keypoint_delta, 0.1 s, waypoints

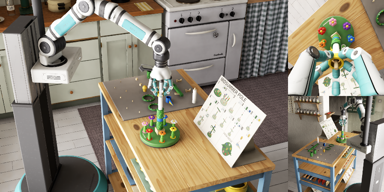R 74 1007 1768, -1 100 0, 94 0 33, 28, tips 0 -22 145, 21 -7 146, 13 18 146, -13 18 145, -20 -7 145. Base. Camera 2073, 0 50 86, 100 1 0

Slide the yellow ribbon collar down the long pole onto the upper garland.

R499549501515500503488500494t500509495i486504493m490488492r511488492l515504492 B500501500
